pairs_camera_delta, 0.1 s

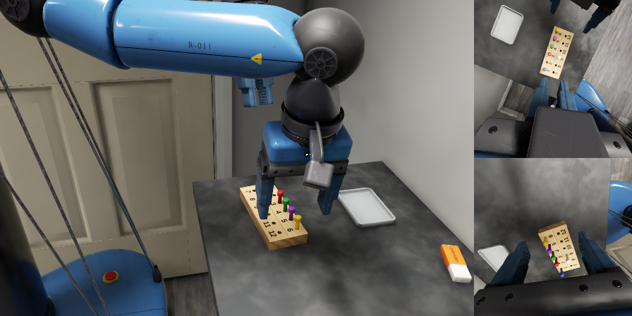R 77 61 541, -5 76 64, -99 5 -13, 75. L 32 -93 622, 15 97 17, -90 20 -39, 17. Camera 418, 0 -86 -52

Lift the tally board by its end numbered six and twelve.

R: position x=+0 y=+12 z=+14 rotation rx=+1.0 ry=-7.0 rz=-4.9 | L: position x=-2 y=+12 z=-10 rotation rx=-1.7 ry=+7.1 rz=+1.8
